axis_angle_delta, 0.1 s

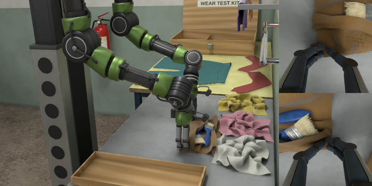R 406 -121 818, 0 0 -100, 0 -100 0, 2, tips 0 -10 145, 12 9 146, -12 9 146. L 383 114 817, 0 0 -100, -1 -100 0, 3, tips 0 11 145, 12 -10 146, -12 -9 146. Base. Camera 628 -1185 1405, -32 89 -34, 95 32 -5

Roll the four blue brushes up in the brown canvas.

right position: -0.9 0.0 -0.2; rotation: -0.35 0.84 0.41 0.1; gripper: 0.3; thumb: 0.0 0.0 0.0; index: 0.0 0.0 0.0; middle: 0.0 0.0 0.0
left position: -0.9 0.0 -0.2; gripper: 0.4; thumb: 0.0 0.0 0.0; index: 0.0 -0.1 0.0; middle: 0.0 -0.2 0.1
base: 0.0 0.0 0.0
